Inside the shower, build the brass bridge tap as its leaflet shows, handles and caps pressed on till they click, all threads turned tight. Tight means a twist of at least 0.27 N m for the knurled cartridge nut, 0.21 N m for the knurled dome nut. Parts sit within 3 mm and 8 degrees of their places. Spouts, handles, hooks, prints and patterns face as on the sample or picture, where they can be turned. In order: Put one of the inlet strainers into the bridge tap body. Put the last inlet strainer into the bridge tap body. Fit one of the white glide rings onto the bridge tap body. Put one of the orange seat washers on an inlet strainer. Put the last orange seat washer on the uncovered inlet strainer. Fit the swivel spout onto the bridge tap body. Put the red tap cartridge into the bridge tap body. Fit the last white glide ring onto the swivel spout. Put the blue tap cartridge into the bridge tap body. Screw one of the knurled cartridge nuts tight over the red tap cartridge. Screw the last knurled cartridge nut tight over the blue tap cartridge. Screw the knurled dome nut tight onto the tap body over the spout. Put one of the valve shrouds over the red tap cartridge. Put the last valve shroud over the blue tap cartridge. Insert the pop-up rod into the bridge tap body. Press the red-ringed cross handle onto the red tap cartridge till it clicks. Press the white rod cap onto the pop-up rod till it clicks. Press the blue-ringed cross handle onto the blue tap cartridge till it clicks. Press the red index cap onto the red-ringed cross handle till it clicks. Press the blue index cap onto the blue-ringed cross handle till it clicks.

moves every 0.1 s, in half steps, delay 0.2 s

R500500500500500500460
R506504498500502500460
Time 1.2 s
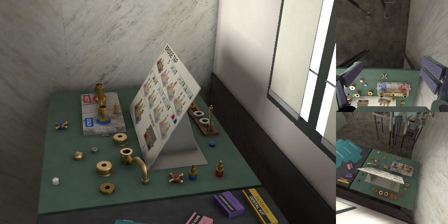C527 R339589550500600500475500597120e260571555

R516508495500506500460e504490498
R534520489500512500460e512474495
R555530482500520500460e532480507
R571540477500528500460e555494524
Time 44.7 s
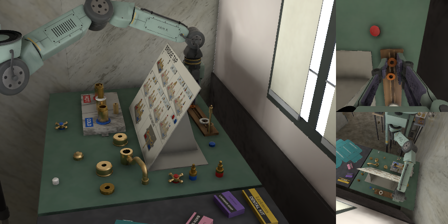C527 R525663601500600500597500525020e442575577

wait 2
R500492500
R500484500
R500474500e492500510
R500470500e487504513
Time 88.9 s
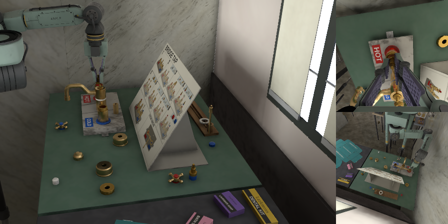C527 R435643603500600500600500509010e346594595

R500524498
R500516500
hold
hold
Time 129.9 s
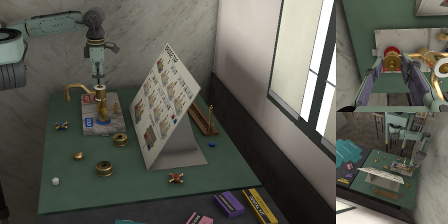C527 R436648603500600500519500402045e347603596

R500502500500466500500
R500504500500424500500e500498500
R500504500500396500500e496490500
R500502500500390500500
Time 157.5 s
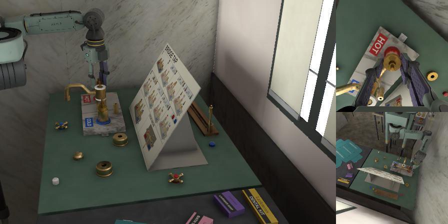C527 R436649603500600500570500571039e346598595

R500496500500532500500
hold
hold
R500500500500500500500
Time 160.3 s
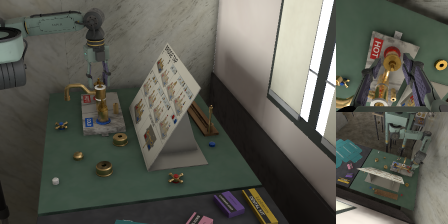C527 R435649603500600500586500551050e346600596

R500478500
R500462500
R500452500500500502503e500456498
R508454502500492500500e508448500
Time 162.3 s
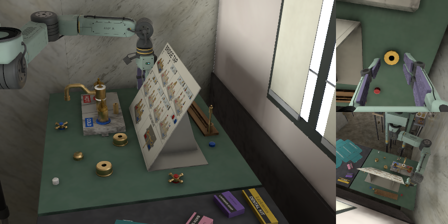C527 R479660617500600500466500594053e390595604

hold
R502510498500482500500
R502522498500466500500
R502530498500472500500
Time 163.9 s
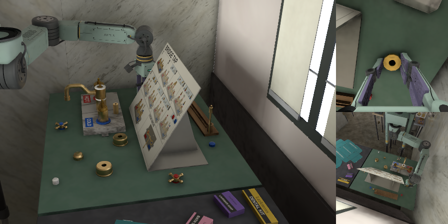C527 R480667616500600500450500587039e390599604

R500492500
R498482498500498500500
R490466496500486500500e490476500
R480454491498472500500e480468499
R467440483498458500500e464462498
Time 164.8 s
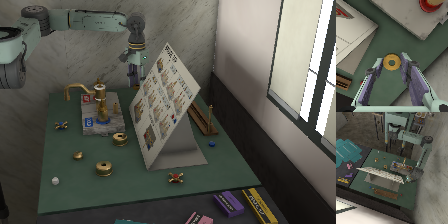C527 R472652612500600501425500566038e383591603

R457446420498436502500
R462454412498436502500e469450483
R466460408498436502500e475448483
R468464403498436500500e479448481
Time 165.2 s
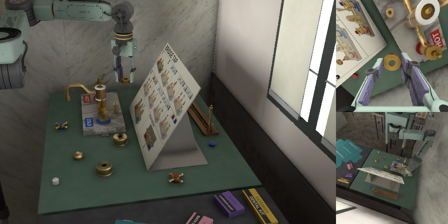C527 R462639597500600501403500525038e372582601

R468472401498436500500e485472487
R466480398498434500500e486490493
R464490400496436500500e488484491
R466500408498442500500
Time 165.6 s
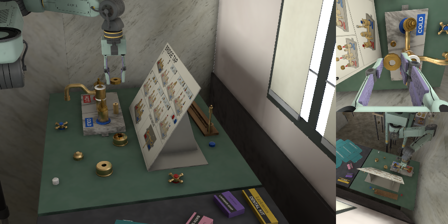C527 R455633577500600501402500480038e367572597

R469506423498450502500e500486494
R478514445498462500500e504516508
R487522467498474500500e506522510
R497524484498486500500e504512506
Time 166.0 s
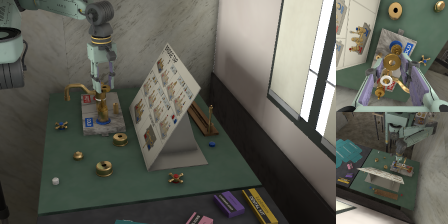C527 R448632560500600501416501446038e365568595

R500520494
R500512500
R500504500
hold
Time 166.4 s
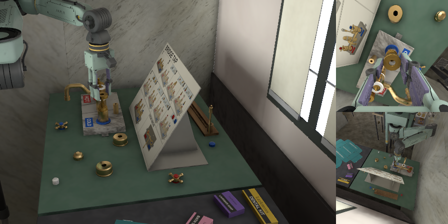C527 R447637556500600500423500436038e366571596

hold
R500506504
R498512506
R498520504
R500526502
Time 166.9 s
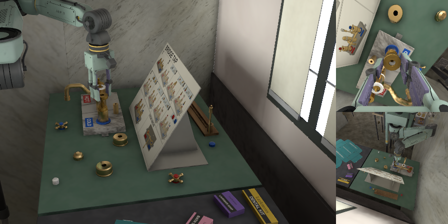C527 R447638556500600500423500436038e366572597

R500530500
R500528500
R500524500
R500520500
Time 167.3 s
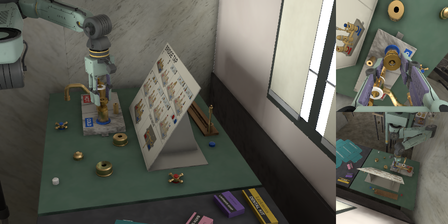C527 R446643557500600500423500436038e366574598

R500512500
hold
hold
R500504500500546500500
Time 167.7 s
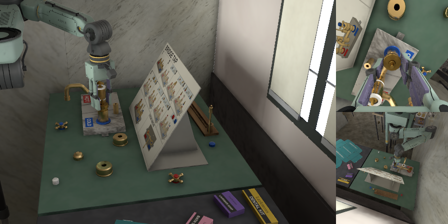C527 R446647557500600500423500436038e367576598

R500504500500592500500e502530510
R500504500500614500500
R500504500500618500500e504538510
R500504500500618500500
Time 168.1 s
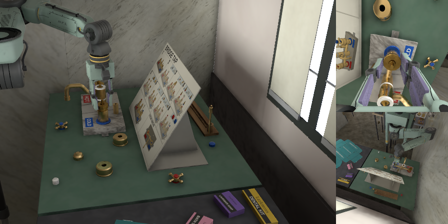C527 R446647557500600500404500472038e367579599

R500504500500616500500e502536510
R500504500500616500500
R498504500500620500500e502534506
R498504500500618500500
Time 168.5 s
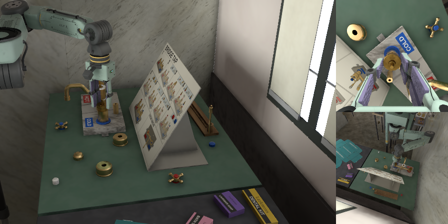C527 R447647557500600500414500552038e368586601

R498504500500616500500
R498504502500616500500e502532504
R498504502500618500500
R498504502500618500500e502530502
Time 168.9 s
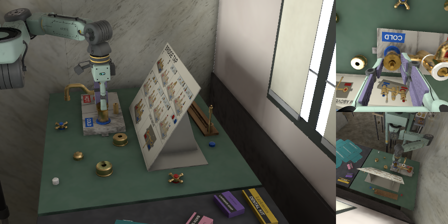C527 R447647557500600500481500598038e369593602

R498504502500618500500
R498504502500616500500e500518502
R500504502500616500500e492488500
R500504504500618500500e494490500
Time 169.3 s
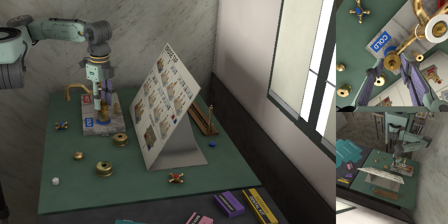C527 R446647556500600500560500580038e370599603

R500504504500618500500
R500504504500616500500e502518500
R500504504500616500500e494486500
R500504502500618500500e496488500
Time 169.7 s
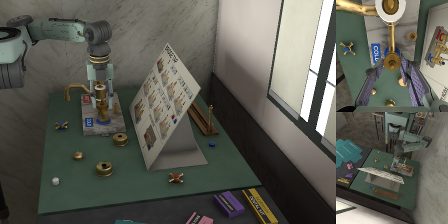C527 R446647556500600500600500510038e370599603

R502504502500618500500
R502504502500616500500e500516502
R502504502500618500500e496488500
R502504502500618500500e496490500
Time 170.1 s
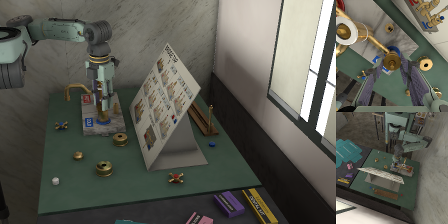C527 R446647557500600500574500433038e370599603

R502504502500616500500
R502504502500618500500e504524502
R502504500500612500500
R502504500500572500500
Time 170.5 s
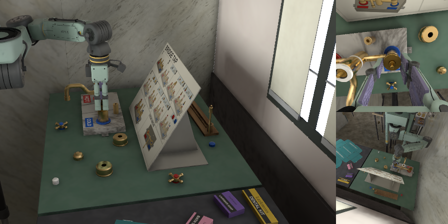C527 R446647557500600500501500400038e370599603

hold
hold
hold
R500500500
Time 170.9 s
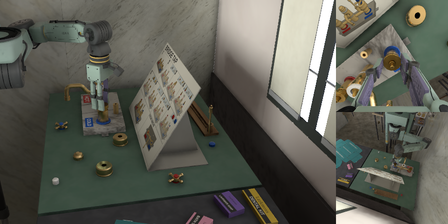C527 R446647557500600500460500408038e371603603

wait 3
R500500500500500500510
R500500500500500500508
hold
hold
R500498500500484500500
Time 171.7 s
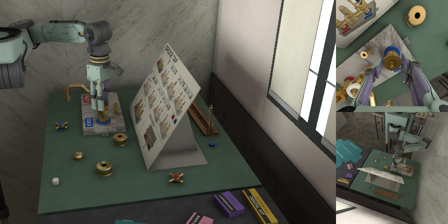C527 R446647557500600500460500408045e371603603

R502502500500444500500
R502504500500408500500e494480500
R500504500500394500500
R500500500500388500500e492472500
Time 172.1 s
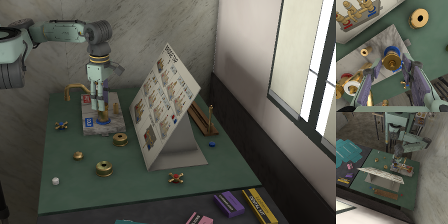C527 R446647557500600500476500403047e371602603

R500500500500388500500
R500500500500388500500e492470498
R500500500500390500500
R500500500500392500500e494470496
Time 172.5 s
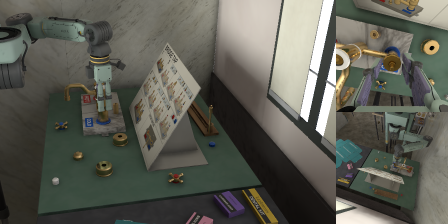C527 R446648557500600500551500414047e369597603

R500500500500390500500
R498500500500388500500e494468494
R500498500500390500500
R500500500500388500500e494466494
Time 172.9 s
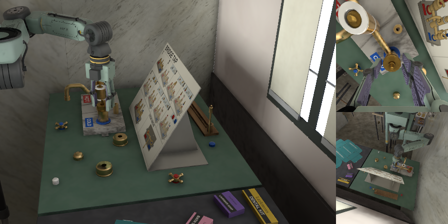C527 R446648557500600500597500475047e368591602

R500500500500388500500
R500500500500392500500e494464494
R500498500500390500500
R500498500500388500500e496462490
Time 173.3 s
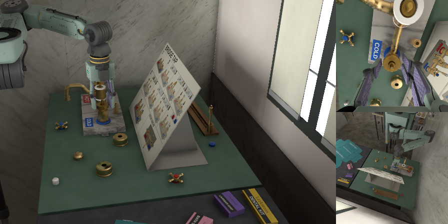C527 R446648557500600500586500552047e367584601

R500500500500390500500
R500500500500390500500e497460488
R500500500500388498500e496480494
R500500500500392498500e496500500
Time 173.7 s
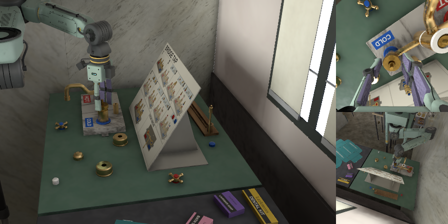C527 R446647557500600500524500597047e367577599

R500500500498390500500
R500500500498390500500e500504502
R500498500500390500500
R500500500500390500500e500494498
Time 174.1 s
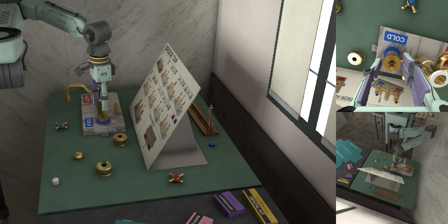C527 R446647557500600500447500585047e367574598

R500500502500390500500e500508502
R500500500500390500500
R500500500500390500500e500502502
R500498500500390500500e500502502
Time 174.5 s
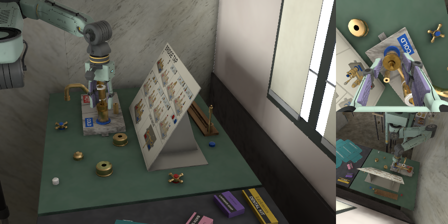C527 R446647557500600500402500522047e366574598

R500500500500392500500
R500500500500408500500
R500500500500448500500
hold
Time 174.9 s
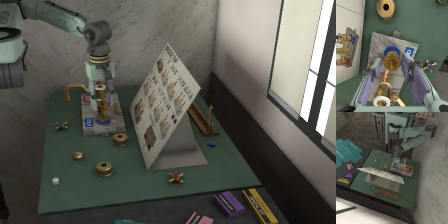C527 R446647557500600500416500446047e367573597

R500500500500498500500
R500500500500500500485
hold
hold
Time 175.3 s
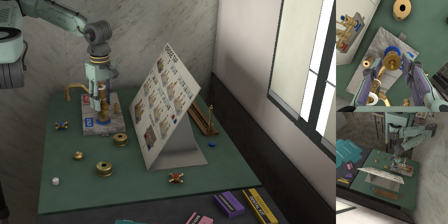C527 R446647557500600500431500428047e367571597

hold
hold
hold
R502500500500500500490
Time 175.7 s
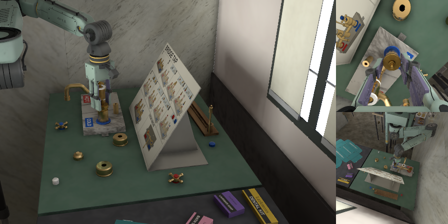C527 R446647557500600500431500428039e367571597

hold
hold
hold
hold
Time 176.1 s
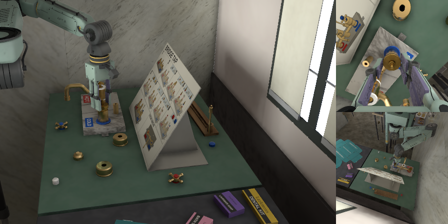C527 R446647557500600500431500428039e367571597

hold
R502500500500544500500
R502500500500588500500e499532512
R500500500500610500500
R500500500500614500500e499538514
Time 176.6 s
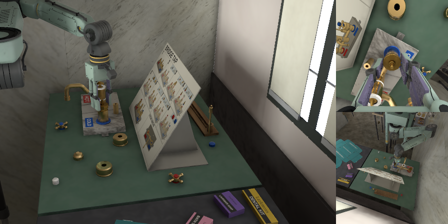C527 R446647557500600500418500443039e367572597

R500500500500612500500
R500500500500612500500e502536510
R500500500500612500500
R500500500500610500500e502534508
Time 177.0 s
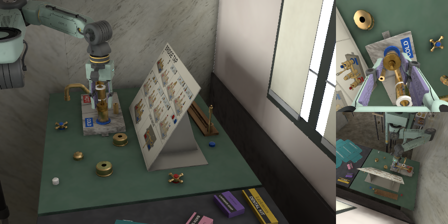C527 R446647557500600500402500519039e367581600

R500500500500610500500
R500500500500612500500e504530506
R500500500500610500500
R500500500500610500500
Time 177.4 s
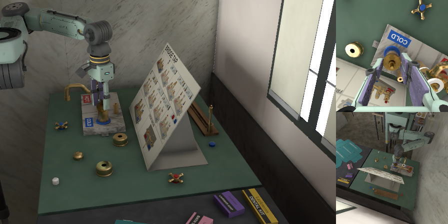C527 R447647557500600500446500584039e368588601

R498500500500610500500e502528504
R498500502500612500500
R498500502500610500500
R500500502500610500500e504526502
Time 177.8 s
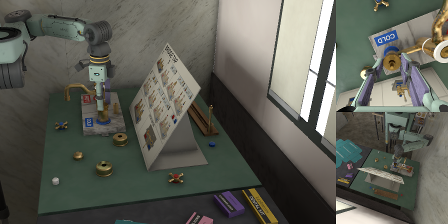C527 R447647557500600500522500598039e369595603

R500500502500610500500
R500500502500612500500e496490500
R500500502500610500500e496478498
R500500502500610500500
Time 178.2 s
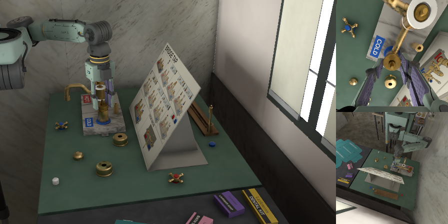C527 R446647556500600500585500552039e370600603

R500500502500610500500e504520502
R500500502500610500500e496490500
R500500502500612500500e498482498
R500500502500612500500
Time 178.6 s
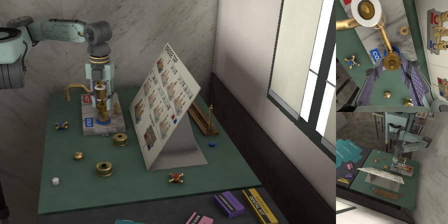C527 R446647556500600500597500476039e370600603

R500500502500610500500e504520502
R502500502500612500500e502498500
R502500502500612500500e496480500
R502500502500612498500
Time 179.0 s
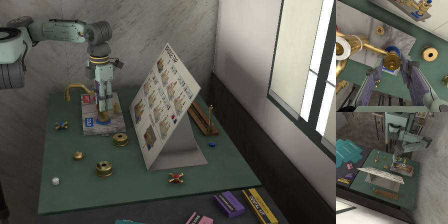C527 R446647557500600500551500414039e370600603

R502500502500612498500e502514500
R502500502500606500500
R502500502500566500500
hold
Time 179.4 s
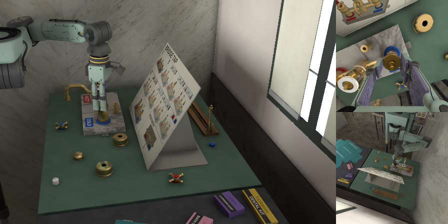C527 R446647557500600500473500404039e370600603

R502500500500504498500
hold
hold
R502500500500500500510
R502500500500500500508
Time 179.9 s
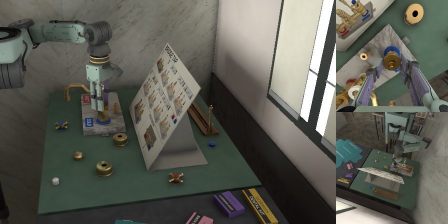C527 R446647557500600500455500411039e371602603

R500500500
hold
R500500500500492498500
R500500500500454498500e494486500
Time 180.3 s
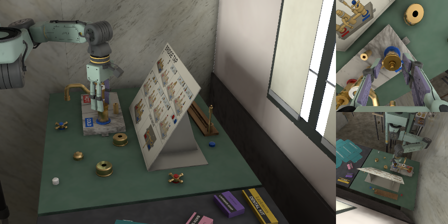C527 R446647557499600500454500411047e371602603

R500500500500414500500
R500500500500392500500e494468498
R500500500500392500500
R500500500500392500500
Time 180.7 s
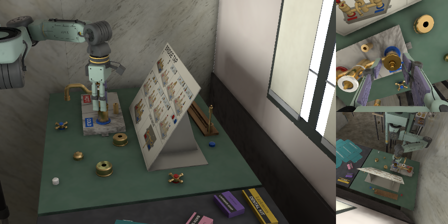C527 R446647557500600500485500401047e370600603

R500500500498388500500e494472496
R500500500498388500500
R500498500500388500500e494468496
R500500500500388500500
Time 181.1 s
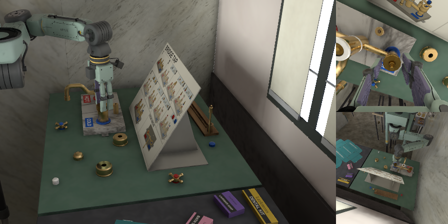C527 R447648557500600500559500419047e369594602

R500500500500390500500e494466496
R500500500500388500500
R500500500500390500500e498464492
R500500500500390500500
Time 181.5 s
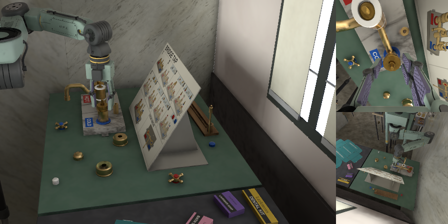C527 R446647557500600500600500497047e368588601

R500498500500390500500e494462492
R500500500500388500500
R500500500500390500500e494462490
R500500500498392500500
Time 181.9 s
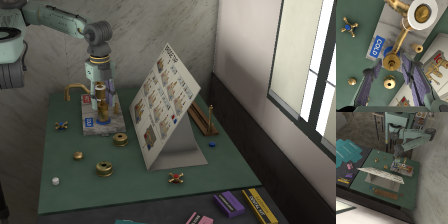C527 R447647557500600500572500570047e367580600

R500500500500388500500e496482496
R500500500500388500500e498496500
R500500500500388500500
R500500500500390500500e498504502
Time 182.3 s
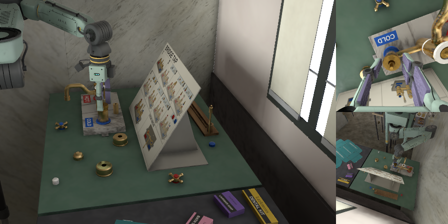C527 R446647557500600500500500600047e367574598

R500500500500388500500
R500500500500388500500e498498500
R500500500500390500500e498506502
R500500500500388500500
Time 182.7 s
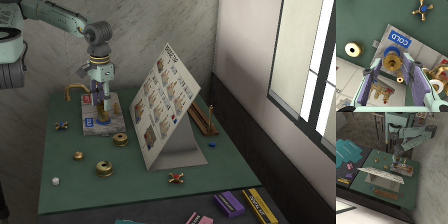C527 R447647557500600500429500570047e367574598

R500500500500390500500e498502502
R500500500500390500500e498504502
R500500500500388500500
R500500500500388500500
